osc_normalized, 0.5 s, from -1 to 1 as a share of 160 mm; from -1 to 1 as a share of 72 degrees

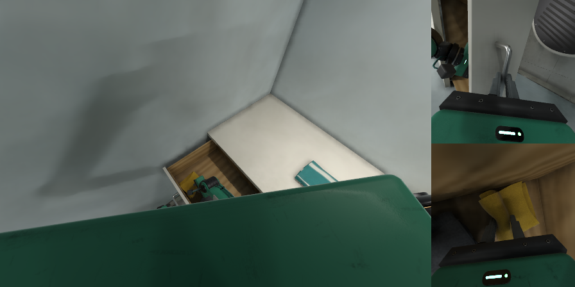R 417 61 649, 27 39 -88, 84 36 41, 32. L 299 158 716, 36 -65 -66, -34 57 -75, 12. Base. Camera 120 -8 1609, 52 -8 -85, -14 -99 0

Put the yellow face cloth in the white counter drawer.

[-0.017, -0.010, 0.036, 0.000, 0.000, 0.000, 0.06, 0.000, 0.000, 0.000, 0.000, 0.000, 0.000, 0.89, 0.000, 0.000, 0.000]
